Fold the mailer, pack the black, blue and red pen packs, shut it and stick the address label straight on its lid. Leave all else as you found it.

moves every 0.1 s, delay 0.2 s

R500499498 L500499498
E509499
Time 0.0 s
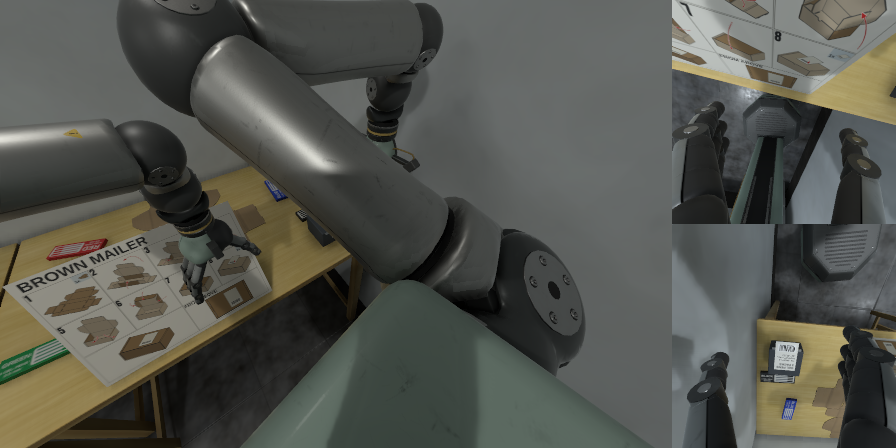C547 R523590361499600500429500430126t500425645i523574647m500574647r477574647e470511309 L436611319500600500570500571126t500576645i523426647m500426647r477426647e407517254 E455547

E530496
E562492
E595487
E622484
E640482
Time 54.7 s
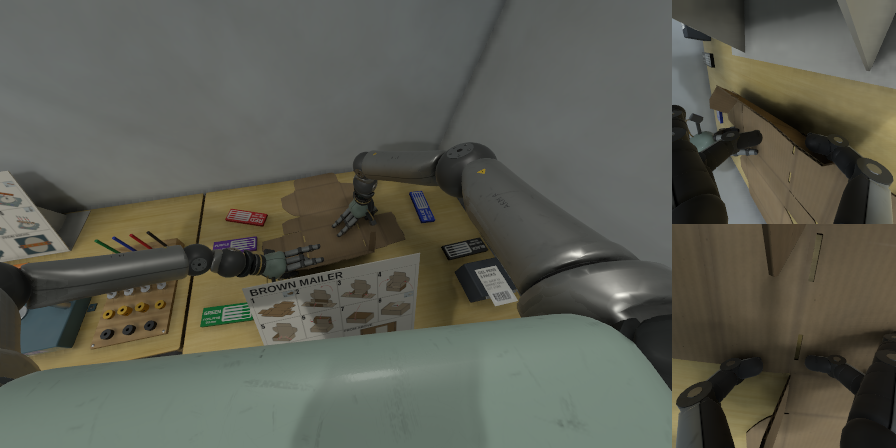C557 R526689377503600502410503456043t500469629i523606625m500529629r477605626e559574328 L471675323571567520435574482044t500532629i523397629m500470630r477398629e370582273 E494557

Rr500497503 L520488525500500499500t500499500
Ri500499501m500511508 L526492519501500497500e514503518
Ri500499501 L529498510502500495500
Ri500499501m500512508r500498501 L529501504502500494500
Ri500498501 L527505498501500494500t500498500
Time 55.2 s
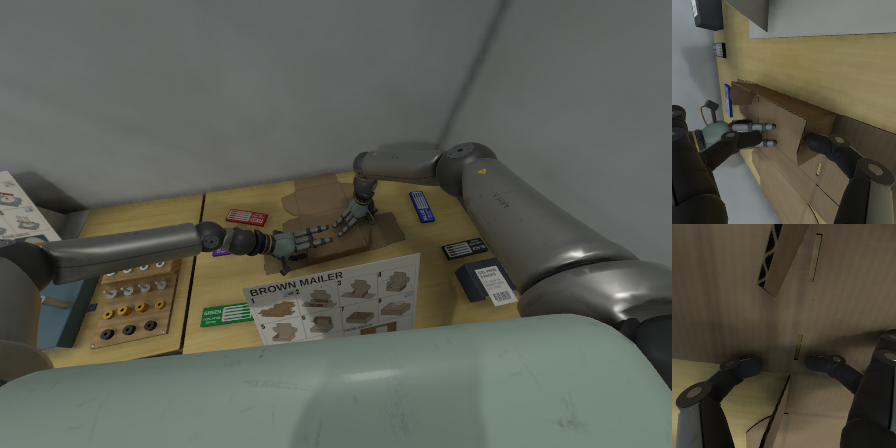C557 R526689377502600502410503456043t500468629i523603629m500529629r477603629e559574328 L479669335573565521438576482045t500533629i523397629m500470630r477398629e375581281 E494557

Rt500499501r500497502 L511496494500500498500t500498500
Ri500500499m500513508r500496503 L489481492499500504500
Ri500499501 L481469487499500506500
Ri500498501m500514508r500501498 L486464480499500505500
Ri500500501r500502497 L486477492498500507500t500501500e490477498
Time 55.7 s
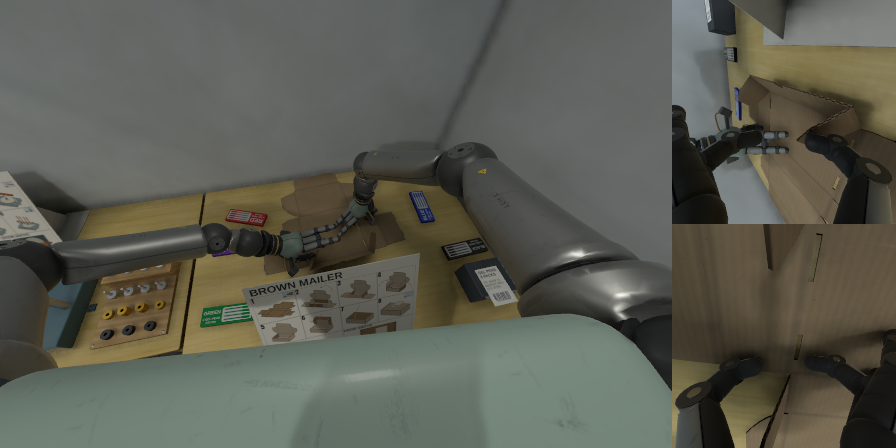C557 R525689377502600502410502456043t500468629i523603628m500529630r477601630e559574327 L484663332575563521439578483043t500531629i523397629m500470630r477398629e376583282 E494557

Ri500501499r500502497 L478496518496500513500
Ri500501500m500515509r500502497 L472509536495500517500
Ri500499501r500502497 L471513540494500518500
Ri500501499m500516509r500497501 L471513539494500518500
Rr500497500 L471513539495500519500
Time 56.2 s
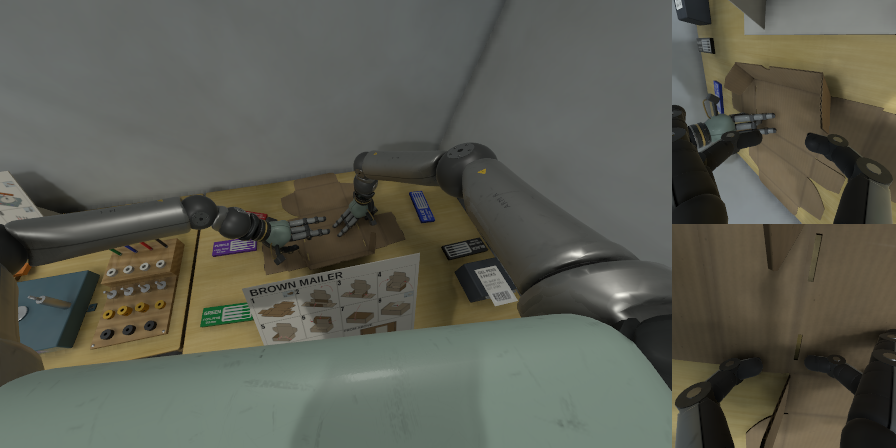C557 R526689377502600502410502456043t500468629i523603629m500529630r477602630e559574328 L472658338560578517425562479044t500532629i523397629m500470630r477398629e373571284 E494557

Ri500501499r500498499 L474518538495500517500e531490532
Ri500501499r500502496 L476524538496500515500e535495531
Rr500503495 L478530536496500514500
Rr500505494 L481534533497500512500
Rm500517509 L485535527498500510500
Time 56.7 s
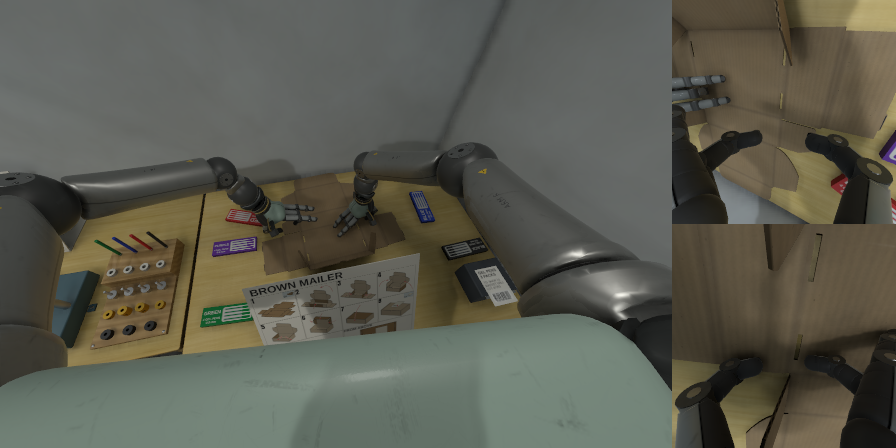C557 R525689377502600502410502456043t500468629i523603629m500529630r477599631e559574327 L456669358533594509410534474044t500532629i523397629m500470630r477398629e388566300 E494557

Ri500500499m500517508r500507493 L489533521499500508500
Rt500499502 L494528513
Ri500498501m500518508 L497525506500500502500
Ri500501499r500508493 L499517501
L501507500
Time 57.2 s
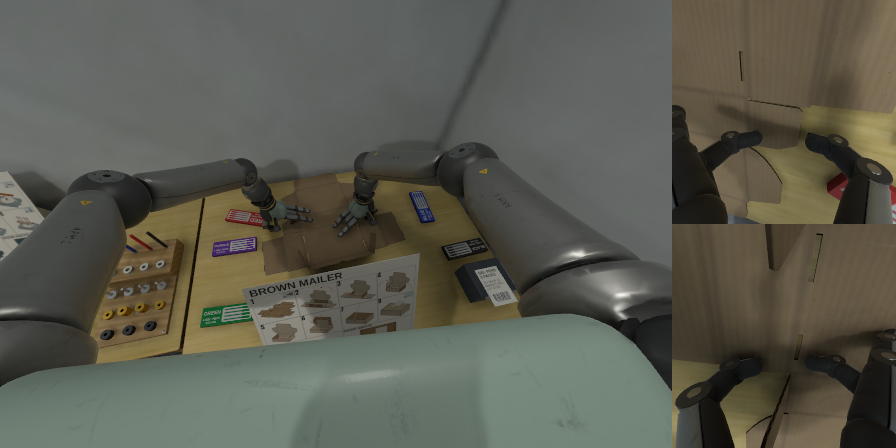C557 R525689377501600502410502456043t500469629i523602630m500529630r477599631e560574327 L449685369521598505406521473044t500532629i523397629m500470630r477398629e406574309 E494557

Ri500502498
Rr500506495
Ri500502498
Rr500502499 L503502501
Rt500497501i500502497r500500501 L508502503
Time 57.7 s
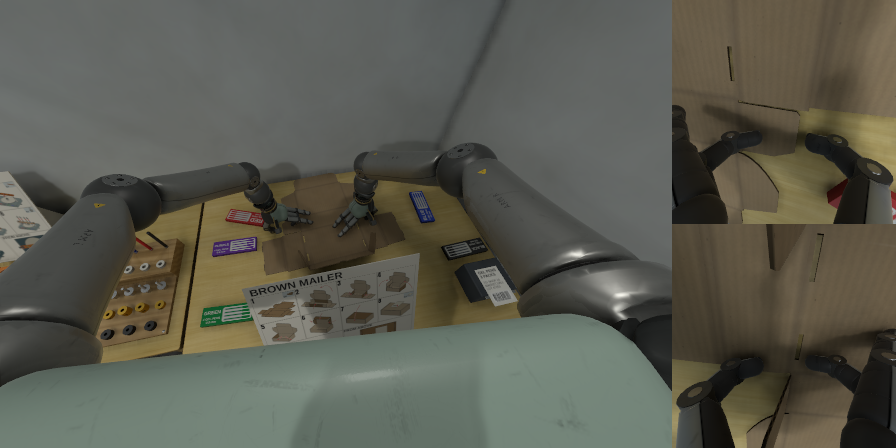C557 R526689377502600502410502456043t500469629i523602630m500530630r477603628e559574327 L449689369519598506406520473043t500531628i523397629m500470630r477398629e409576310 E494557

Rm500518508r500498502 L512501504t500501502
Ri500502497r500498502 L513501503
Ri500502497 L509499502500500497500
Ri500502497 L507496501502501493500
Ri500502496 L505493501503501490500
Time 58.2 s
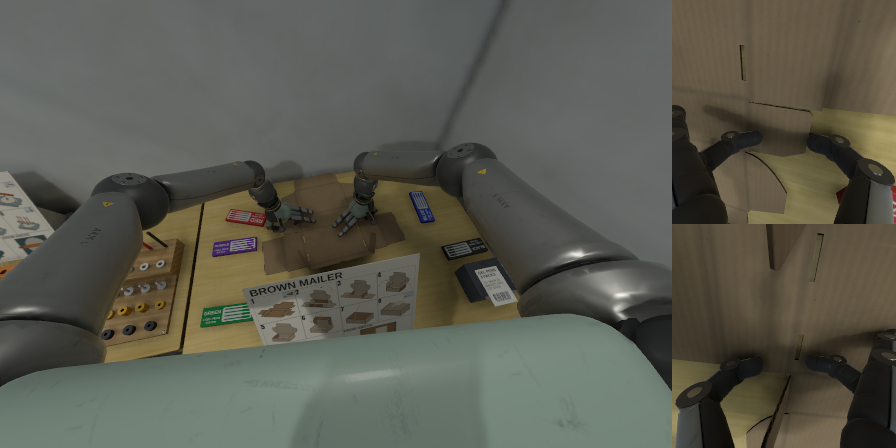C557 R526689377502600502410502456043t500469629i523602630m500530630r477603629e559574327 L452688371519598505406520473046t500534629i523397629m500470630r477398629e412577311 E494557

Rt500497502i500502496 L503492501503500489500t500495499
Ri500502496 L504486501503500489500t500493499
Ri500503495 L507479501503500489500t500492498e478492492
Ri500504494 L513474503502500491500
Ri500505493 L519475505t500491497
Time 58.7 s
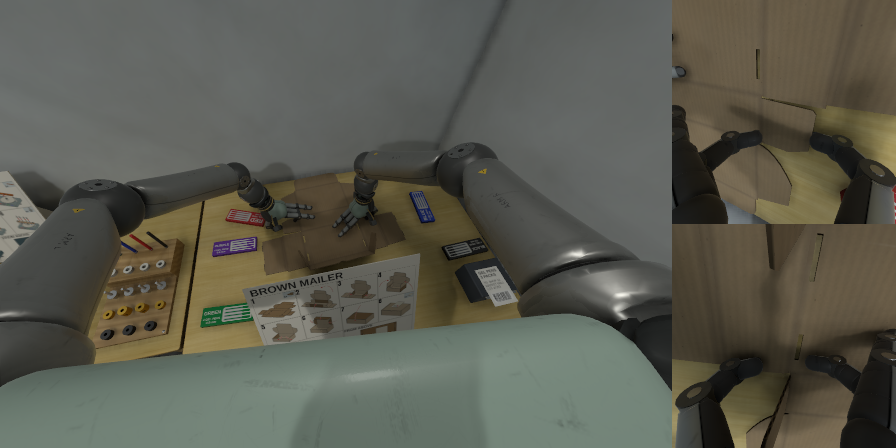C557 R526689377502600502410502456043t500469629i523602630m500529629r477603629e560574327 L453683371535593510410536475049t500537631i523397629m500470630r477398629e403576307 E494557

Ri500503495 L524478507500500499500t500492497
Ri500504494 L528483507500500502500t500493498
Ri500506492 L530492508499500503500
Ri500506491 L529500508
Ri500503496 L529508508500500501500t500499501
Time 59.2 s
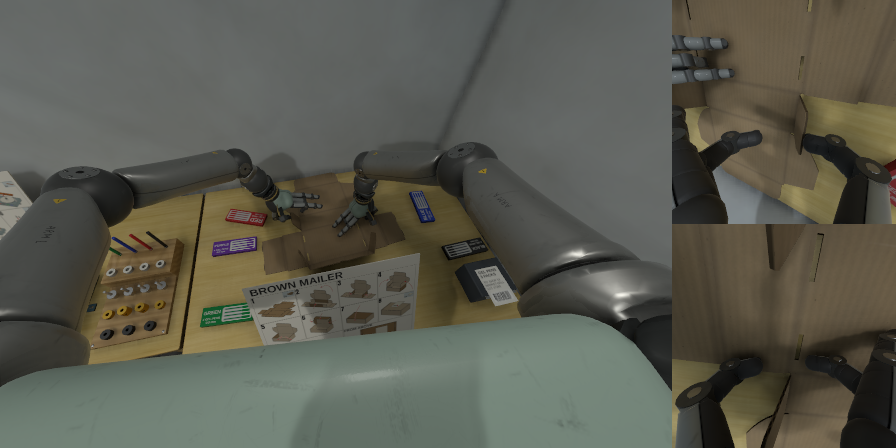C557 R526689377502600502410503456043t500469629i523603629m500530629r477603629e560574328 L461672373538592511412540475041t500529627i523397629m500470630r477398629e402570308 E494557

Ri500499501 L528514507t500500501
Ri500498502 L527517507t500502501
Ri500499501 L523517506t500502501
Ri500498502 L507504502500500501500t500503501
L483483495499500503500t500503501
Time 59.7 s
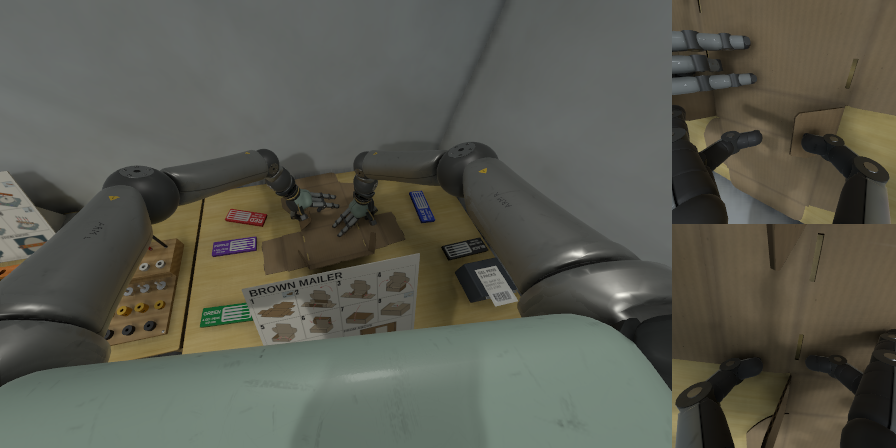C557 R526689377502600502410503456044t500469629i523603629m500530629r477603628e559574327 L477678377536593510411537475040t500528628i523397629m500470630r477398629e417575313 E494557

L466471488499500505500t500503501e467474498
L461472481498500506500
L462482475498500506500
Ri500498501 L463492471498500505500
L463500468498501504500
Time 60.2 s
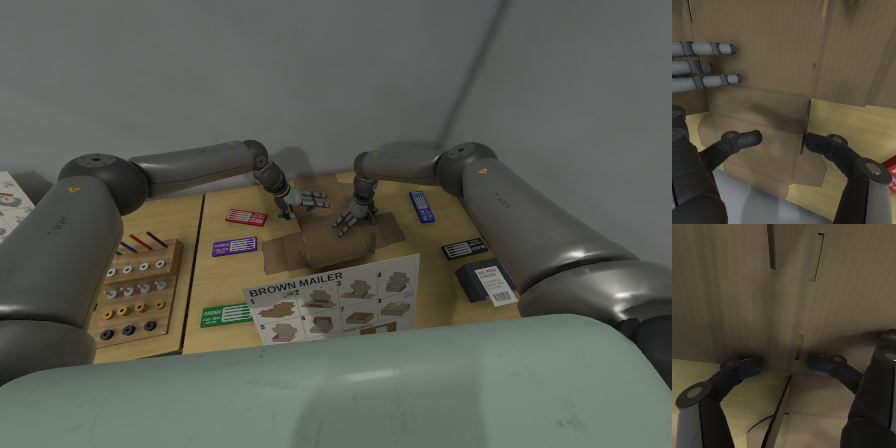C557 R526689377502600502410503456044t500469629i523603629m500530629r477603629e559574327 L465668371528595508408530474043t500531629i523397629m500470630r477398629e408567311 E494557

Ri500500499 L464506467498501503500
Ri500499500 L465509466499500503500e469496480
Ri500498501 L466510466499500503500
Ri500498502m500517508 L469515466499500502500
Rt500497502 L476523467499500501500
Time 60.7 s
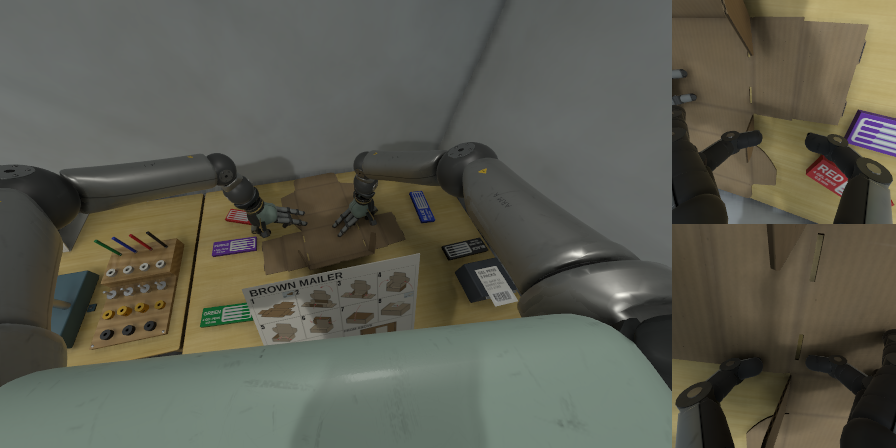C557 R526689377502600502410503456044t500469629i523603628m500530629r477603628e559574327 L447670355522597507406523474044t500531629i523397629m500470630r477398629e389564301 E494557

L484529472499500501500
Ri500499501 L491530480
L497527490
L499525496
L500516500
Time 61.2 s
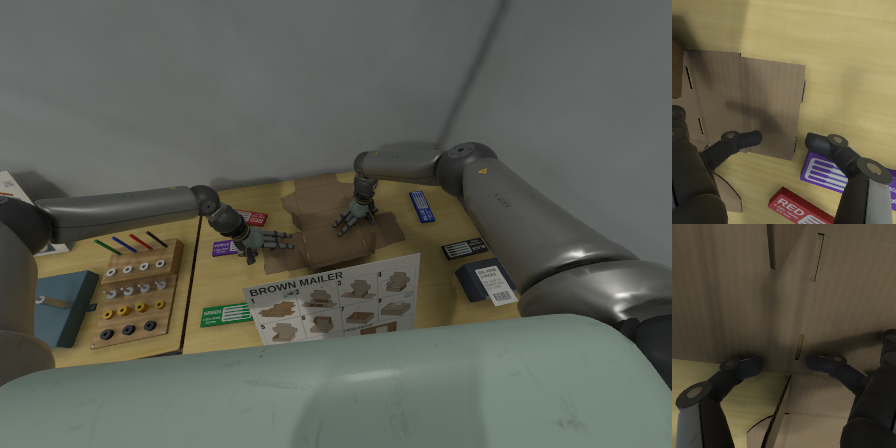C557 R526689377502600502410503456044t500469629i523602629m500530629r477603629e560574328 L435682339520598505406521474044t500531629i523397629m500470630r477398629e379568292 E494557

Ri500499502 L501506501
hold
hold
Ri500500501 L505502502
Ri500501500 L509502503
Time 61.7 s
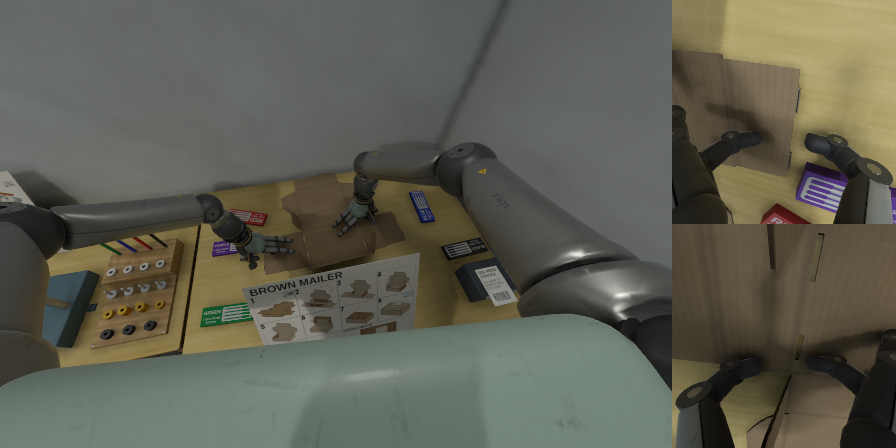C557 R526689377502600502410503456044t500469629i523602629m500530629r477603629e559574328 L434689338519598505406520473043t500531628i523397629m500470630r477398629e380572292 E494557

Ri500499500 L512501503t500501501
Ri500499500 L512501503
Ri500501500m500516508 L512501503e507501506
L511500503t500501502e506498506
Ri500501500 L509497502501500495500
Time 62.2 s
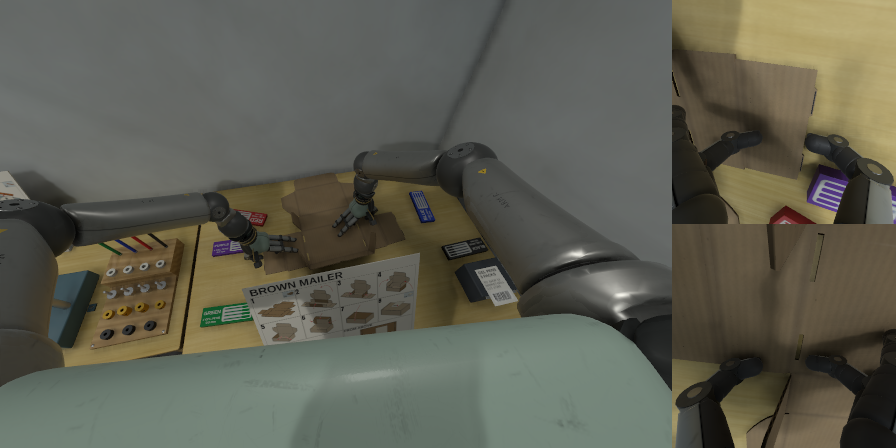C557 R526689377502600502410503456044t500469629i523603629m500530629r477603628e559574328 L438689339519598505406520473044t500532628i523397629m500470630r477398629e382573294 E494557

Ri500499501r500499501 L508494502502501491500
Rt500498502 L507493501503501490500t500495500
L507490502503500489500
Ri500499501 L509483503503500487500t500491498
L512477504505500485500t500490497
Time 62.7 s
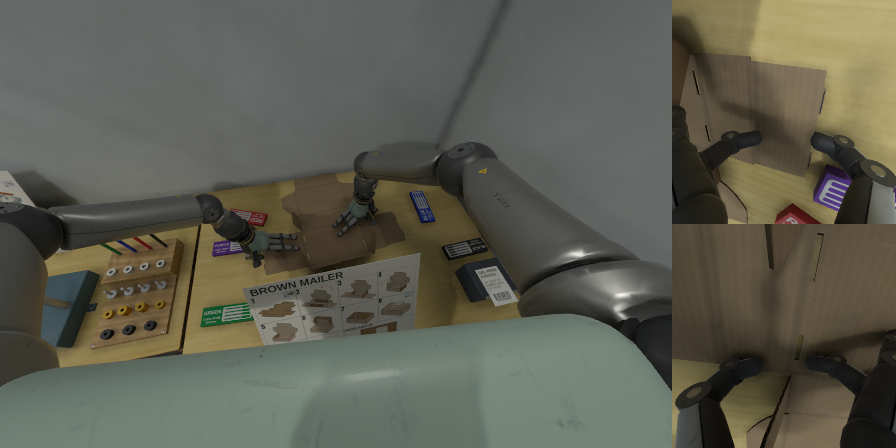C557 R526689377503600502410503456044t500468629i523603628m500530629r477603629e560574328 L440686340529595508408530474050t500538631i523398629m500470630r477398629e380572291 E494557

L517475505507500486500t500487496
Ri500498502r500499501 L523476507508501488500t500485496
L527480508509502490500t500484496
L530486509509502491500t500492500m500502500
Rm500518508 L523498506506501493500t500496502m500505499
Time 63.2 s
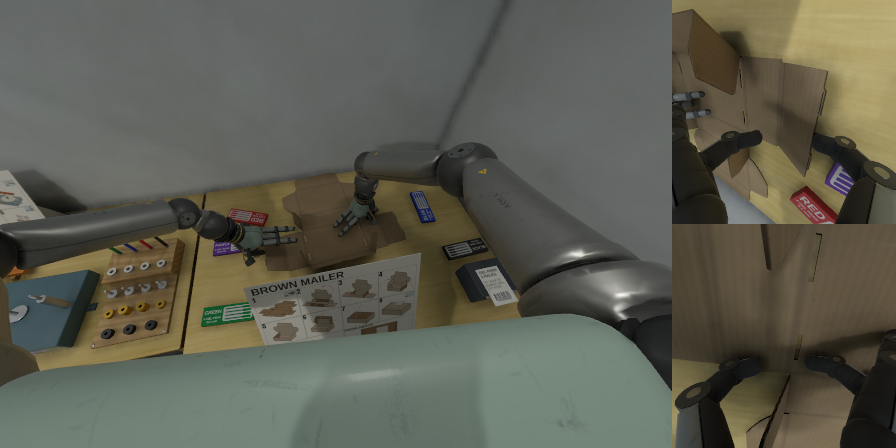C557 R527689378503600502410503456043t500468629i523603629m500529630r477603629e561574328 L444675341547587517416550478049t500537628i523398629m500470630r477398629e372570282 E494557

Rt500499502i500499501r500500499 L510509502t500499504i500503503m500511497r500504503
Rt500499502r500499501 L503513499501500499500t500497503i500505504m500518493r500506505
L501514498501500499500t500497504i500506505m500517493r500506505
Rr500499501 L502514497t500495504i500506505m500518492r500506505
Ri500498502r500499500 L502507500501500499500t500495501i500506505m500509497r500506505
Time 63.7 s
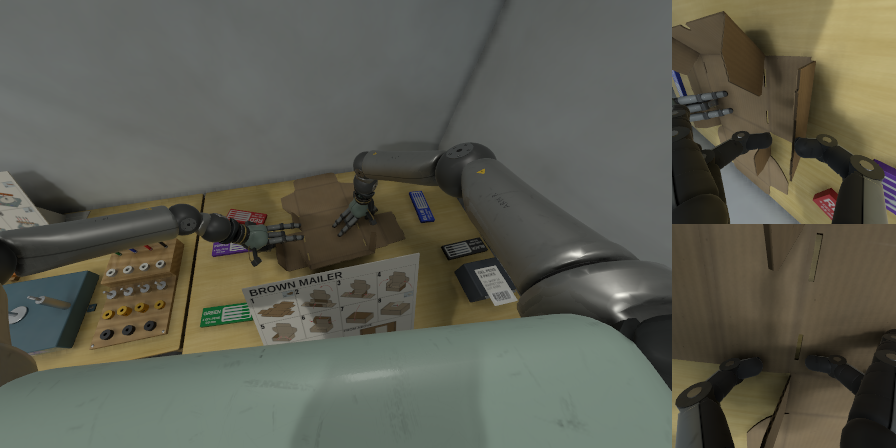C557 R526689378502600502410503456044t500468629i523603629m500530629r477603629e559574328 L450674342552582523419556483018t500519621i523401632m500484626r477402633e370572280 E494557

Rr500498502 L500503500t500493500i500507505m500505502r500507505
Rt500499502r500496503 L499502500t500504504i500493494m500491509r500492493
L499502500t500501504i500490492m500487509
Rr500499500 L499502500m500494506
Rr500500499 L499502500t500496502m500498502
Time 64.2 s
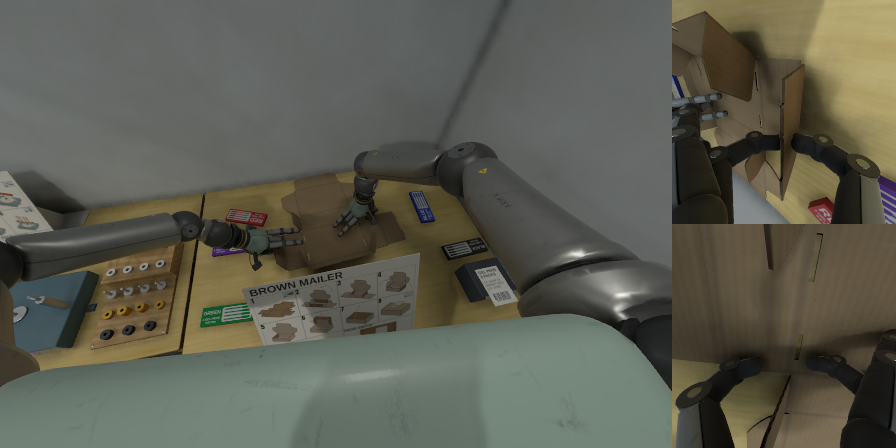C557 R526689377502600502410503456044t500468629i523603629m500529630r477602630e560574328 L449677341553581523420557484009t500518627i523404634m500491628r477404635e371574279 E494557

Ri500498501r500499500 L499502500t500497500m500502500
Ri500498501r500501499 L499503501t500497499m500502499
Ri500497502r500503498 L499503501t500496498i500502501m500506497r500502501
Ri500496503 L499502500t500491495i500504503m500513492r500505504
Ri500496503r500499501 L500500500500500501500t500487492i500506505m500519487r500506505e501497503
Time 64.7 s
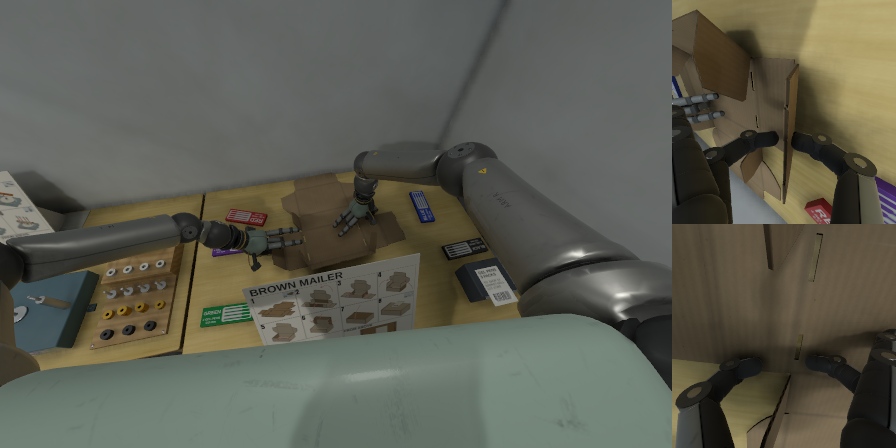C557 R526689377502600502410503456044t500468629i523602630m500529630r477603628e559574327 L448679341553581523420557484011t500516629i523397629m500487631r477398629e370575278 E494557

Ri500496503 L505493502500499506500t500487492i500506505m500518487r500506504
Ri500501498m500518508r500498502 L512483504500499511500t500486492i500506505m500517489r500506505
Rt500500502i500501497 L517479505500499514500i500506505r500507504
Ri500501497 L519479505501498515500i500507505r500507504
Ri500496501 L520481506501498515500t500486491i500507504m500518488r500507504
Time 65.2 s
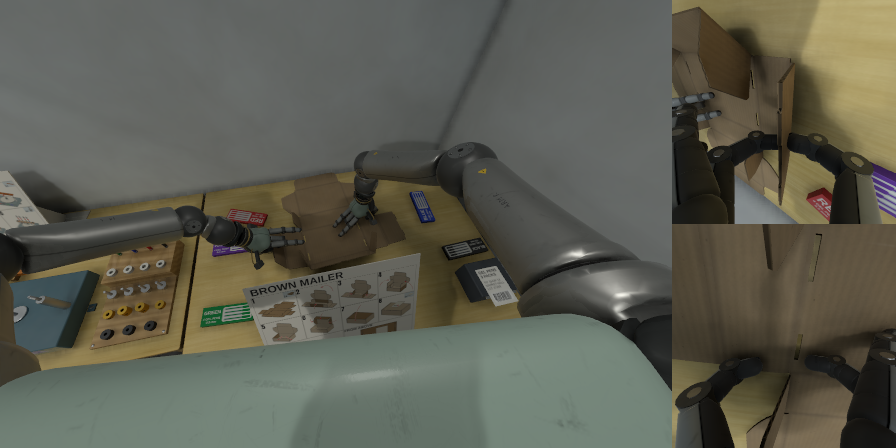C557 R526689377502600502410503456043t500468629i523601630m500529630r477603628e560574328 L450675341543587524414548482000t500512627i523405636m500495627r477406636e372572281 E494557

Ri500497500 L522482507500499514500i500505503r500505503
Ri500501497 L524484507500499513500i500506503m500518487
Ri500502496 L524487507501498511500i500507504r500504503e533490532
Rm500519508 L516494505501499506500
L508499503500500502500i500505502r500505503
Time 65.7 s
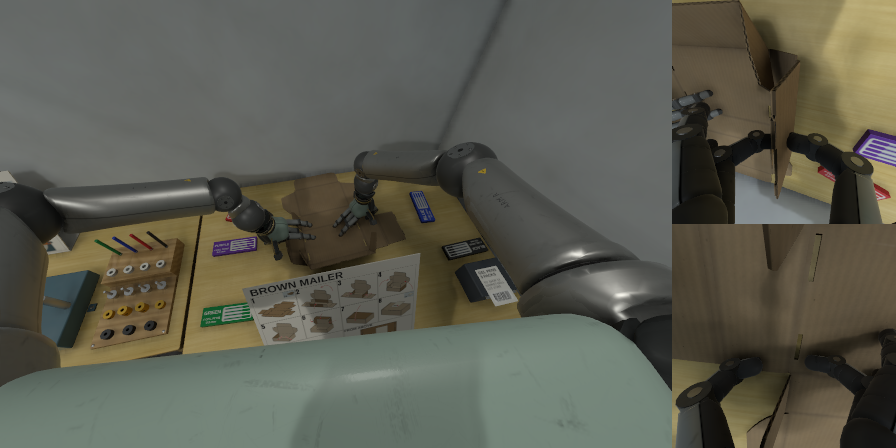C557 R526689377502600502410503456043t500468629i523600630m500529630r477603629e559574328 L459666344519595525405524479000t500512627i523415642m500494628r477415641e383566296 E494557

Ri500505495 Lr500506503
hold
Ri500506495 L504501502i500502501
Ri500506495 L513499504500499503500
L521496506500499506500
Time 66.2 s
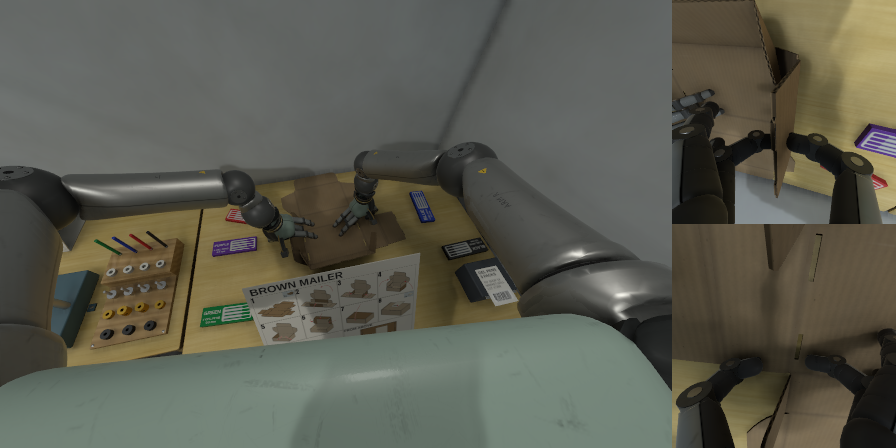C557 R526689378502600502410503456043t500468629i523599631m500529630r477603629e559574328 L461664345514596525405520478000t500512627i523421644m500494628r477421645e389564301 E494557

Rm500519507 L527497508500499506500
Ri500504497 L527500508499499504500
L526503508499499503500
Ri500502499 L525506507500499502500
Rt500498502i500499502 L523508506
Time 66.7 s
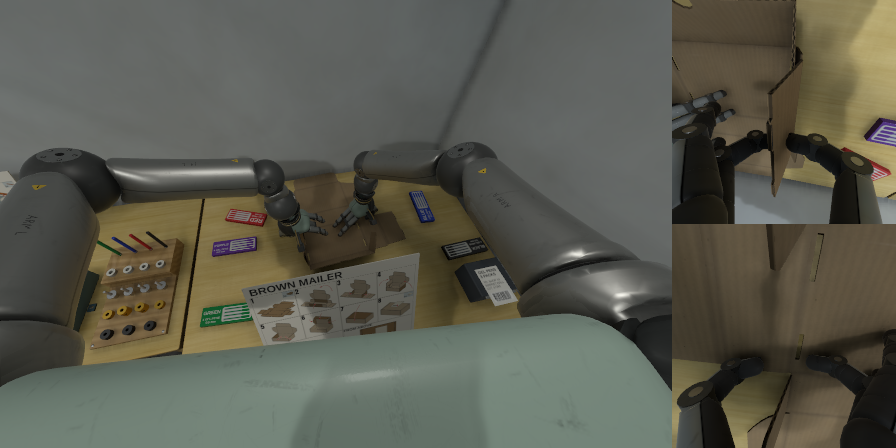C557 R526689378502600502410503456043t500469629i523602628m500530630r477603629e559574328 L470662348506597524403512477000t500511627i523423645m500494628r477422645e401563310 E494557

Rm500518508 L520508505
L501505500
Rt500497502 L479501494500500498500e476498491
Ri500501499 L467499491501500497500e465494486
L464501490
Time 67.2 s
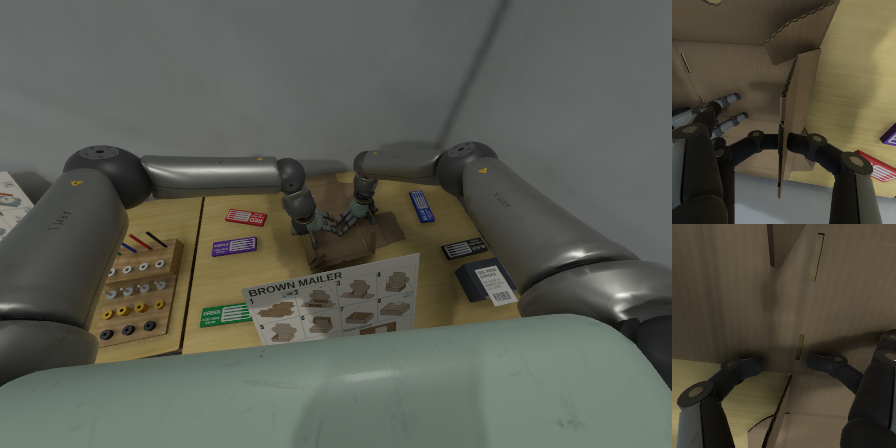C557 R526689377502600502410503456044t500469629i523603629m500531630r477603629e559574327 L478663350503597524403509476000t500511627i523423645m500494627r477422645e411565313 E494557

Rm500517508 L464505490500501498500
L467510491500501497500
Rt500497502 L470514492501502495500
L472516493501502495500
L473516493501502495500
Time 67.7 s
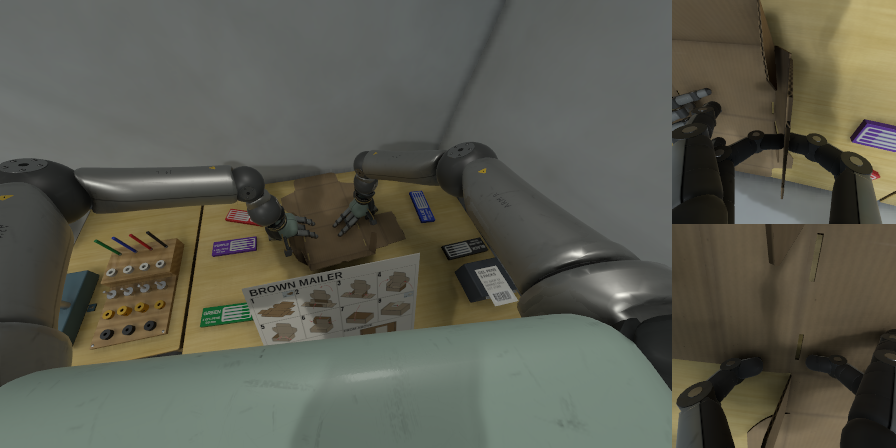C557 R526689377503600502410503456044t500469629i523603629m500530630r477603629e559574328 L460664345509596525404516476000t500511627i523423645m500494627r477422645e392563304 E494557

Rr500499501 L475514494501501495500t500490494m500515490
Rt500496502 L485507497500501497500t500497498m500506497
L495499499t500500499m500501499
L501496501m500501499
Ri500500499 L503495501m500502499
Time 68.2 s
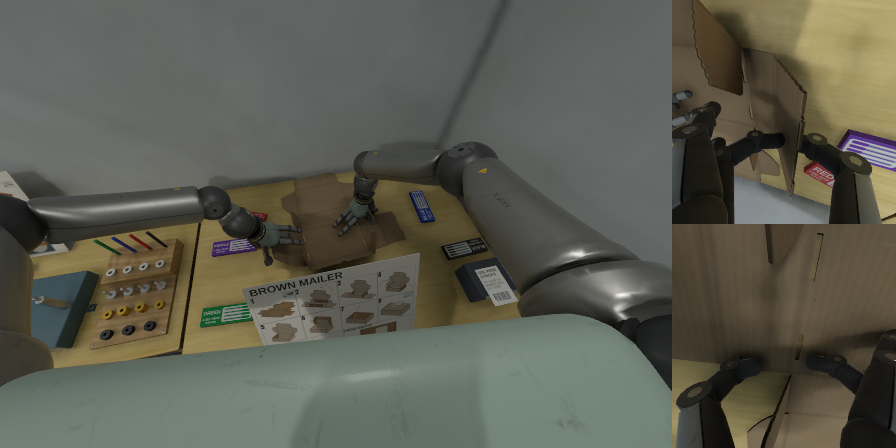C557 R526689377502600502410503456044t500469629i523603629m500530630r477603629e559574327 L450670342518595526405524479001t500512629i523423645m500493629r477422645e379567292 E494557

L503495502t500499498m500502499
R499509496i500500499 L503495502500500500500t500500498m500501498e503495504
R499491495500502498500i500501498 L503495502t500504498i500498499m500496498r500498499
R498471494500503498500t500496501i500501498m500519507 L503495503t500502499i500492496m500498499r500492496
R494457491500504499500t500499499i500504496m500510502 L500495512t500505500i500490495m500494501r500490495
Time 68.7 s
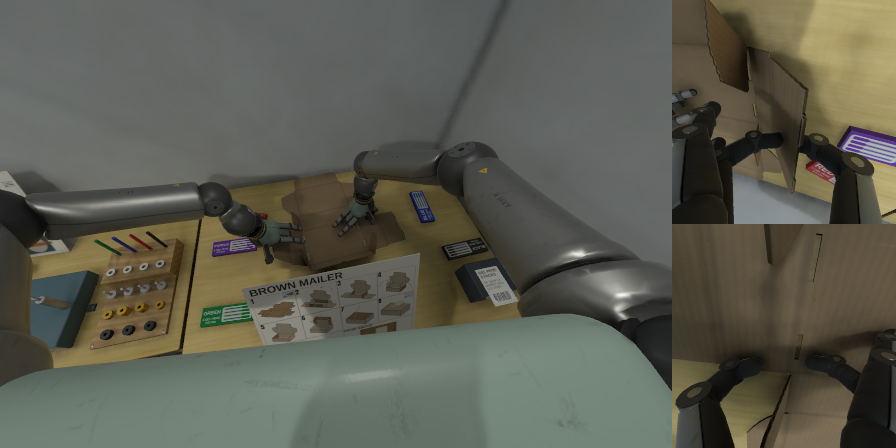C557 R526688377502600502410503457046t500467630i523601630m500531631r477602629e559574327 L451667342518595526405524479003t500513628i523423645m500492628r477422645e379565292 E494557

R489453486500506500500t500499501i500502498m500494498 L496495524500500501500t500502501i500488493m500497502r500488493
R482464480500508501500m500489497 L493495535500500502500t500505501i500487492m500493502r500488492
R476475476499508502500t500498503m500492500 L491496544500499502500t500502501i500488492m500497502r500488492
R479486473500507502500t500497503i500502498e503494500 L490497546501499502500t500505501i500490493m500494501r500491493e521497518
R484490471502506502500t500497503m500500502e508495499 L491498544500500502500t500507501i500494495m500493501r500494495e524495520
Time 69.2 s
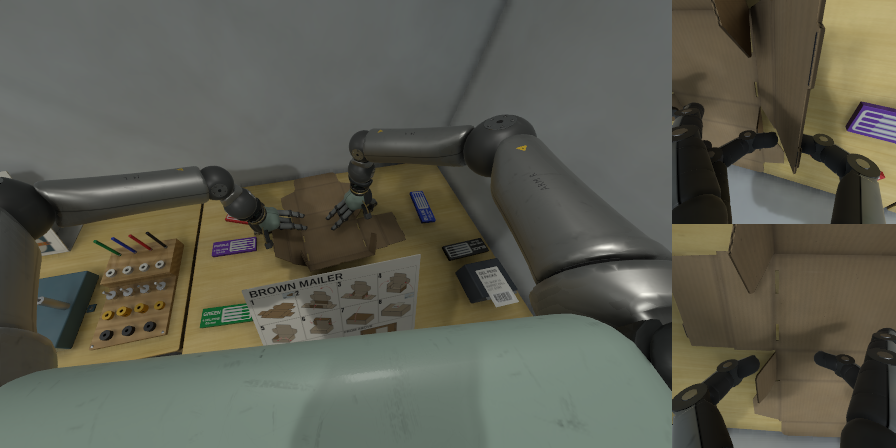C557 R519669369502600501406502467056t500464632i523599633m500538635r477602629e568563328 L449665354516595526405522479015t500518628i523407637m500485629r477407636e382564295 E494557

R492496466503503503500t500496505m500502505e515500498 L500502531495500504500t500506501i500496496r500497497
R498503464505501503500t500498502i500502498m500501502 L511507517491499506500r500498498
R502515468506499502500t500496505m500503505 L518509511489499507500i500496496
R503527474506497502500t500499502m500500501 L518510510488499507500i500496496
R502538483505495501500t500497505m500503505 L516511511488498507500i500496496r500497498
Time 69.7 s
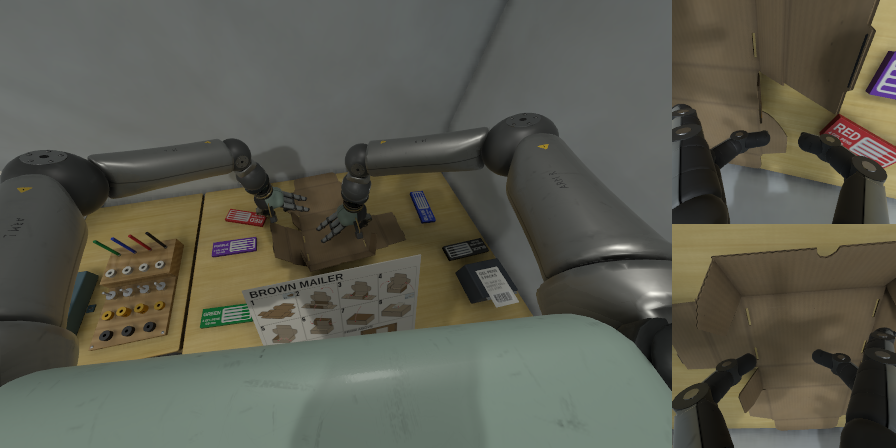C557 R513667352498600508404500473062t500460637i523597634m500539639r477602629e575561327 L448667371509598517404513476029t500524629i523402633m500478631r477402633e398562306 E494557

R500542492504495501500t500498504 L514510509489498506500r500497498
R499535497 L509505505494499503500r500496497
R500525498501499500500e493513498 L503501501r500496496
R500512499m500500501 Li500496496r500497497
hold
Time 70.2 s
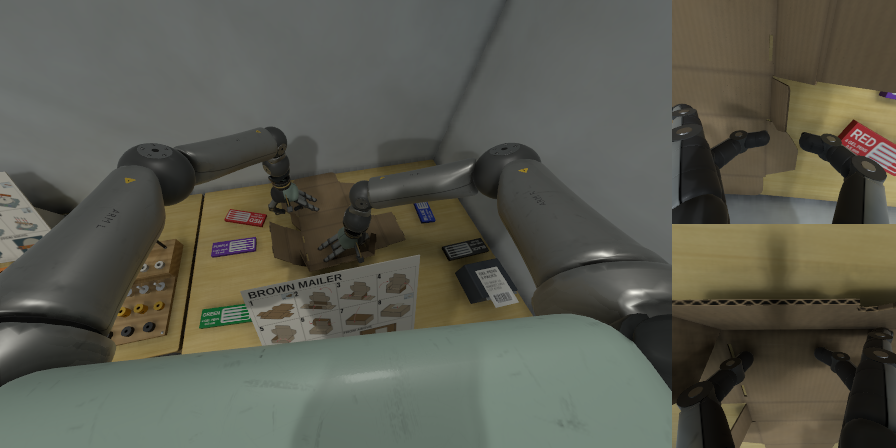C557 R512685346496599515406501467070t500455643i523596635m500543644r477602629e575573324 L455672376500600499404500473030t500525629i523402633m500477631r477400632e426567315 E494557

R502512499i500505496m500502502
R502512499i500506495
Rt500502501i500506495m500503503 Li500496496
Rt500503501i500504496m500503503
Rm500504503 L499499499
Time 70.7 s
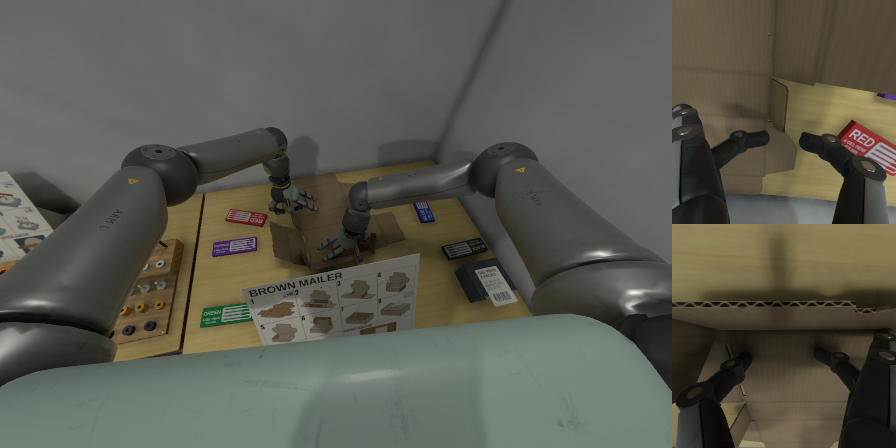C557 R512686348496599515406501467070t500454643i523600632m500541644r477602629e575573326 L455672377500600500404500473030t500525629i523402633m500477631r477398629e428567316 E494557

Ri500502498m500504503
Rm500505503 L499500499i500496496
Rt500504502i500503498m500505504
Ri500504497
Ri500502498m500506503
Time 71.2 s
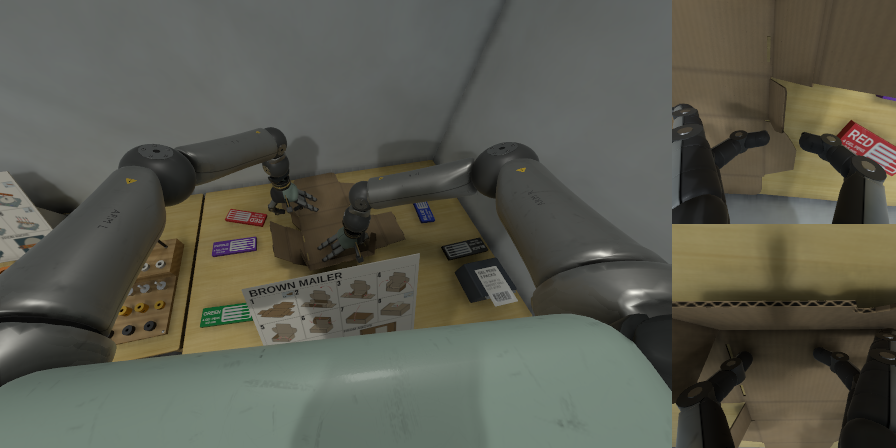C557 R512685348496599515406501467069t500454643i523600632m500541644r477602629e575573326 L455671377500600500404500473030t500525629i523402634m500477631r477398629e427567317 E494557

R501513498t500504501m500506503 L499500499
R499513495 L497500497i500496497 B503498500
R497513492i500502498m500507502 L495500494 B506495500
R496513489t500504500 L495500492 B508493500
R495513488m500508502 L495500491i500496496 B509493500
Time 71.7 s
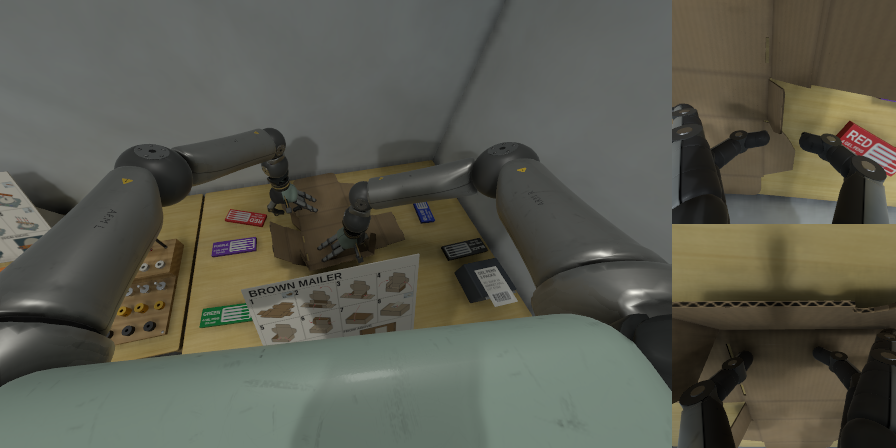C557 R512685347496599515406501467069t500454644i523601631m500541645r477602629e575573326 L454671376500600500404500473030t500525629i523402633m500477631r477398629e426567317 E494557

R495513488t500504500 L494500491 B510493500
R495513489m500508502 L494500492i500496497 B508494500
R497513492 L496500494i500497498 B506495500
R499513495 L498499496i500497497
Rm500507503
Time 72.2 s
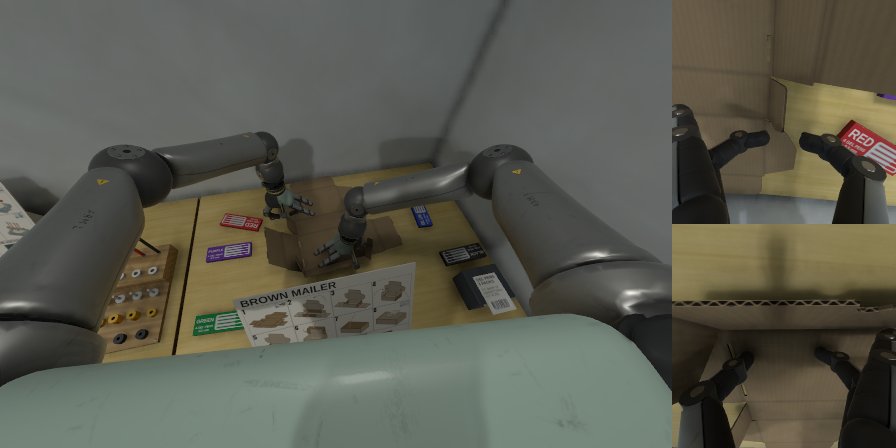C557 R509685342496599515406501467069t500456644i523601631m500543645r477602629e573574325 L451672371500600500404500473030t500525629i523399631m500477631r477398629e418566314 E494557

Li500498498
hold
Rt500502500
hold
Rm500508502 L500501500
hold
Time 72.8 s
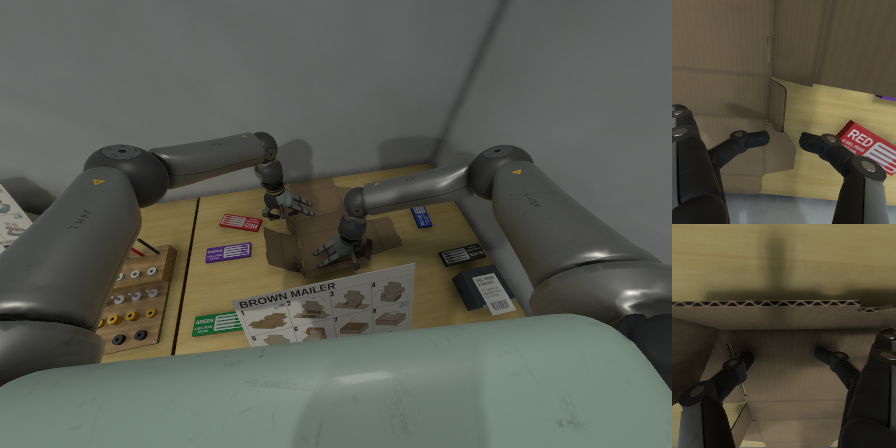C557 R509685342495599515406500467069t500456644i523601631m500543645r477602629e574574326 L451671370500600500404500473030t500525629i523399631m500477631r477398629e417566315 E494557

Rt500502501
hold
R500500500500500500500 Lt500499500
R500502500 L502507500
R499506500t500500501 L504516500i500499499m500501500
R499509498501500499500t500502500i500502498m500498500 L506521499t500499500i500498498
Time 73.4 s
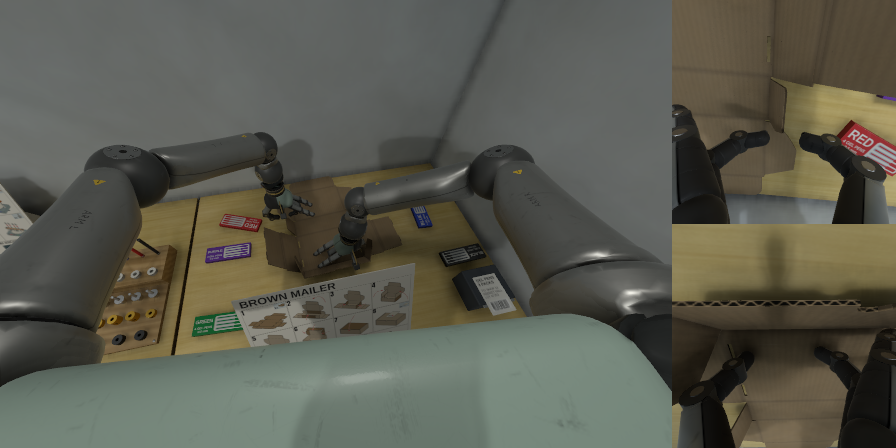C557 R509685341494599515406500467071t500457644i523601631m500545647r477602629e574574325 L451672370500600500404500473030t500525629i523399631m500477631r477398629e417566314 E494557

R499512499t500510499i500499501m500484499r500496504 L506522500
R500513499t500517497i500496503m500474497r500494505 L506516500i500498498
Rt500517498i500493505r500494505 L503507501t500496498i500499499m500506498r500502501
Rt500511499i500493505m500482499r500494505 L503501502t500498500i500498498m500502500r500499500
R503512498499500499500t500504500i500493505m500494501r500494505 L503499501t500496500m500504500
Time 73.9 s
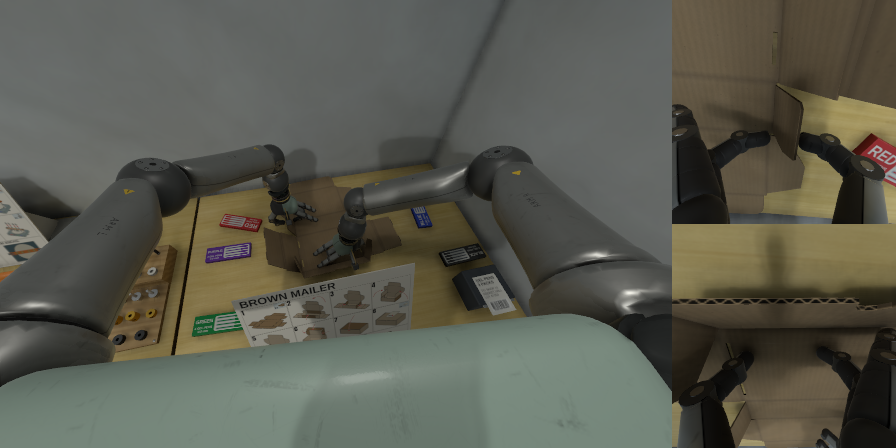C557 R508685342495599516406500467070t500457643i523599633m500544645r477599632e573575325 L454681371500600500404500473028t500524629i523399631m500478631r477398629e423573315 E494557

R502512498t500501501i500493504m500501502r500493505 L504498501t500496500m500504501
Rt500500501i500493504m500504502r500496503 L504499501t500496500
Rt500499501m500505502r500500499 L503499501t500496500m500505500
Rt500498501i500501500m500506503r500503498 L503499500t500496500m500505500
Ri500504498m500507503r500504497 L504499501t500496500m500505500
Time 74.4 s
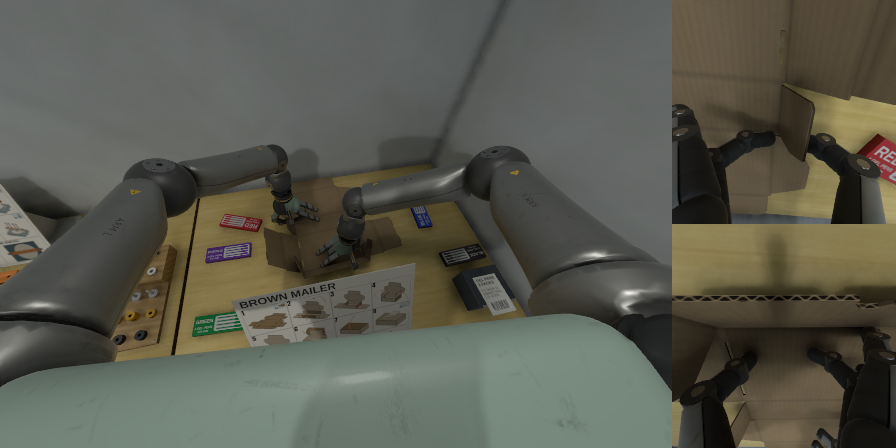C557 R508685342496599515406501467056t500460643i523587640m500534644r477590639e573575325 L455681371500600500404500473017t500519629i523400632m500484631r477397629e425573315 E494557

Rt500497501i500506496r500507495 L504499501t500496500m500505500
Ri500506495m500508503r500506495 L503496497501500500500t500496500m500505500
Rt500497501i500506495r500505496 L503492492502500500500t500496499m500505500
Ri500506496m500509502r500504497 L502490489503500501500t500495499m500505500
Ri500505497r500502498 L503490487504500501500t500495499
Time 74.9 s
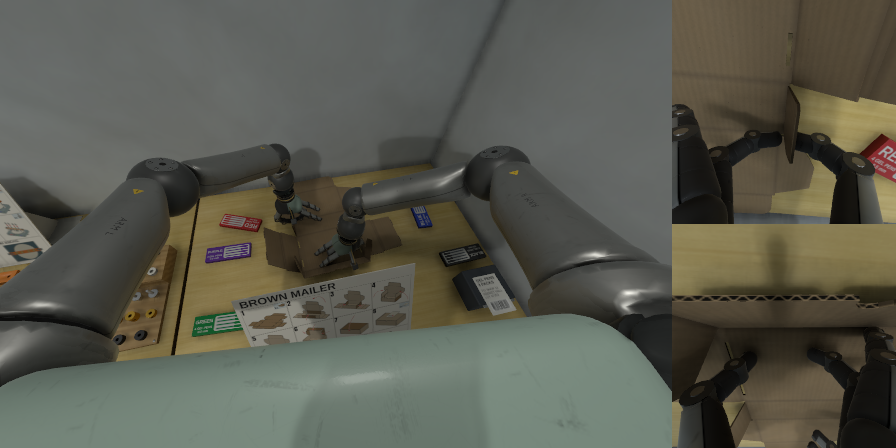C557 R508685342496599515406501467057t500460642i523592637m500534644r477596635e572575325 L457680371500600501404500473006t500515630i523400632m500491631r477397629e425572315 E494557

Ri500503498r500502498 L504491486503500500500t500498499m500503498r500501501
Ri500502499m500509503 L504493486503500500500t500493495i500500499m500513491r500505504
L504494486503500500500t500488491i500503502m500521483r500506505
Rt500496501i500501499 L505495485503500500500t500486489i500505504m500522481r500506505
Ri500501499r500504496 L505496484503500500500t500485489i500505504m500523481r500506505
